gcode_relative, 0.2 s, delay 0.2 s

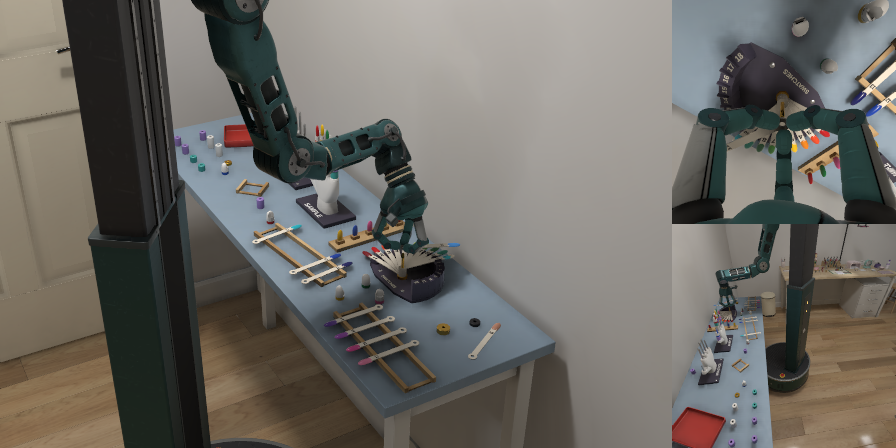R 356 231 859, 0 0 -100, -75 66 1, 11, tips 0 -14 137, 11 6 137, -13 7 138. Base. Camera 444 -1397 1870, -12 85 -50, 99 13 -1

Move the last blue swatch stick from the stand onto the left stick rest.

G91 G1 X-46.4 Y5.8 Z1.2 A-0.3 B0.0 C4.0 S0.0
